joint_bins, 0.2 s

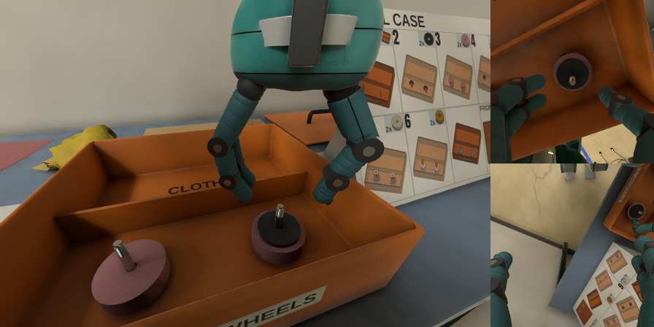R joints 111 52 -48 115 123 -110 8, 293 -83 342, 0 0 -100, 0 100 0, 126, tips 0 -75 146, 12 74 147, -12 74 147. L joints 85 61 -69 138 -90 88 39, 297 137 95, 1 0 -100, 56 -83 1, 56, tips 0 37 145, 12 -36 146, -12 -36 146. Torso joints 479. Base. Head 45 30. Camera 172 64 199, 61 61 -50, 71 -71 0

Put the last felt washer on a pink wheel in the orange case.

128 128 128 128 128 128 128 255 128 128 128 128 128 128 128 128 128 131 130 131 129 133 129 128 115 128 128 128 128 128 128 128 128 128 128 128 128 128 128 128
